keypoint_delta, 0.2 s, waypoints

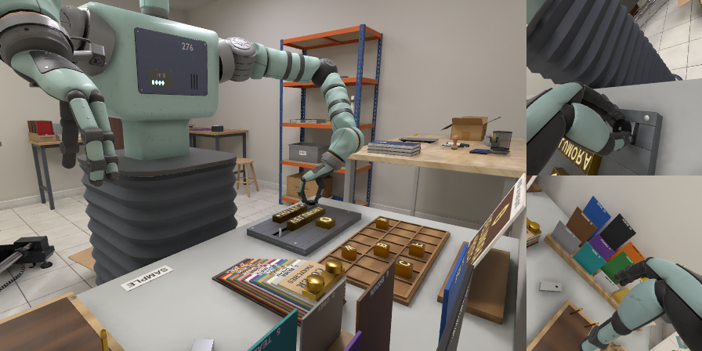R -182 56 298, 0 100 0, 76 0 -65, 81, tips 13 -10 103, 18 89 104, 3 90 105. L 141 268 847, 0 100 0, 99 0 16, 16, tips 14 -25 104, 18 -53 105, 6 -53 104. Base. Camera 303, 0 22 98, 100 0 0

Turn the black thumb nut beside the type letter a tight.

R500500499500500501500500501t500500500i500500500m500500500 L500500499486500493516500507t503463479i498522489m498519490 B500500500
